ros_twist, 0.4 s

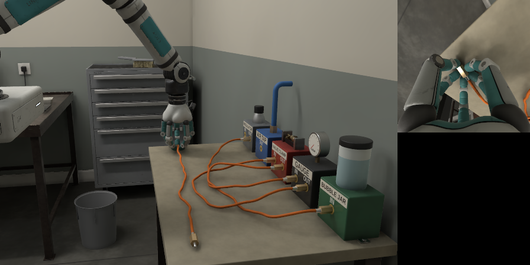R 564 304 17, 0 4 -100, -9 -99 -4, 25, tips 0 -25 146, 16 -5 144, 10 14 146, -11 15 145, -16 -5 145. Base. Camera 410 -897 384, 18 95 -26, 98 -19 0

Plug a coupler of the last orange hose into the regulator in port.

twist: {linear: {x: -0.001, y: 0.002, z: 0.003}, angular: {x: 0.16, y: -0.01, z: 0.00}}
gripper: {position: 0.020}
thumb: {thumb_x: 0.000, thumb_y: 0.000, thumb_z: 0.000}
index: {index_x: 0.000, index_y: 0.000, index_z: 0.003}
middle: {middle_x: 0.000, middle_y: 0.000, middle_z: 0.000}
ring: {ring_x: 0.000, ring_y: 0.000, ring_z: 0.000}
little: {little_x: 0.000, little_y: 0.000, little_z: 0.000}
cmd_vel: {linear: {x: 0.000, y: 0.000}, angular: {z: 0.000}}
